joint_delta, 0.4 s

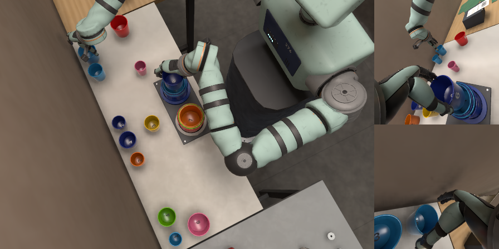R joints 99 56 -105 65 -130 77 -108, 675 -373 86, -1 0 -100, 59 -81 0, 81, tips 13 -14 101, 18 93 102, 3 94 103. L joints 90 26 -62 111 85 -104 97, 436 -97 170, 0 0 -100, -83 56 0, 65, tips 13 0 105, 18 -78 106, 3 -78 105. Torso joints 200. Base. Camera 546 258 1050, -9 -20 -98, -90 44 -1

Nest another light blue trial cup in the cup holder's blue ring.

R476487501487494480519500t500507503i500495502m500492502 L458487470498431523491498t500499500i500501500m500501500 B500500500
